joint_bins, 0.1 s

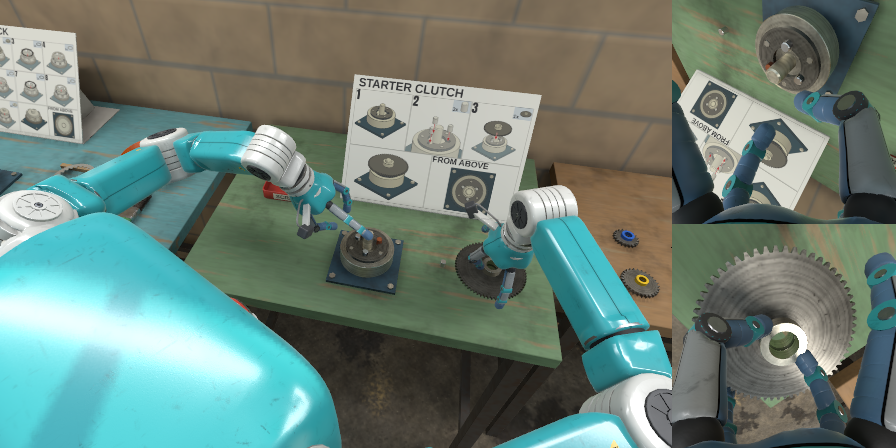R joints 72 53 -58 88 82 -80 100, 566 -220 119, 22 18 -96, 63 -78 0, 28, tips 0 -21 122, 75 0 122, 0 21 122, -75 0 122. L joints 66 36 -46 121 -125 94 -107, 451 57 165, 46 -30 -84, -86 10 -51, 26, tips 0 20 123, 96 0 109, 0 -19 123, -96 0 109. Torso joints 438. Base. Camera -4 -297 756, 54 43 -73, 62 -78 0

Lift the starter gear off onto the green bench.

123 131 128 124 127 131 125 27 128 128 128 128 128 128 128 128 128 128 128 128 128 127 128 128 128 128 129 52 128 128 128 128 128 128 128 128 128 128 128 128 128 128 128 128
